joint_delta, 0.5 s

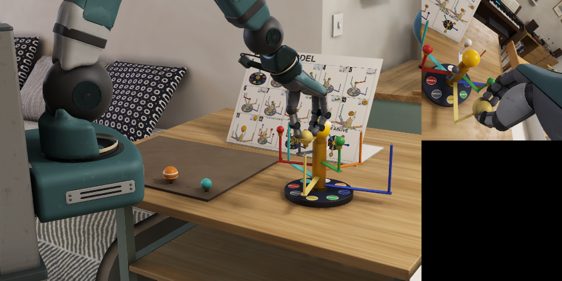R joints -2 14 129 1 0, 534 31 1014, 0 0 -100, 100 4 0, 21, tips 15 27 124, 24 65 126, 7 62 125. Torso joints 677. Base. Camera -169 -1032 1372, 40 87 -29, 91 -42 -3

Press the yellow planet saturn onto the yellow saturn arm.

R499524506470500485t501509498i499494499m500498499 B500500500
